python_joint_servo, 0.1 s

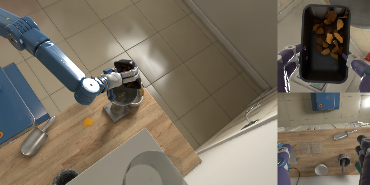R joints 172 -21 65 22 -107 -81, 458 -52 496, -4 0 -100, 1 100 0, 126, tips 0 -75 146, 12 74 147, -12 74 147. L joints 126 13 38 -68 -86 42, 653 563 382, -12 86 -49, -71 -42 -56, 72, tips 0 47 145, 12 -43 146, -12 -41 147. Torso joints 781. Camera 982 189 1370, -21 33 -92, 60 79 15
right.servo_j([2.999, -0.364, 1.131, 0.380, -1.860, -1.405])
right.gripper.move(0.126)
right.move_thumb(0.000, -0.075, 0.146)
right.move_index(0.012, 0.074, 0.147)
right.move_middle(-0.012, 0.074, 0.147)
left.servo_j([2.200, 0.231, 0.662, -1.193, -1.504, 0.737])
left.gripper.move(0.072)
left.move_thumb(0.000, 0.047, 0.145)
left.move_index(0.012, -0.043, 0.146)
left.move_middle(-0.012, -0.041, 0.147)
torso.move(0.781)

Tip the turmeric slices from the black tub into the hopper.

left.servo_j([2.162, 0.195, 0.670, -1.282, -1.536, 0.770])
left.gripper.move(0.057)
left.move_thumb(0.000, 0.035, 0.144)
left.move_index(0.012, -0.033, 0.146)
left.move_middle(-0.012, -0.031, 0.146)
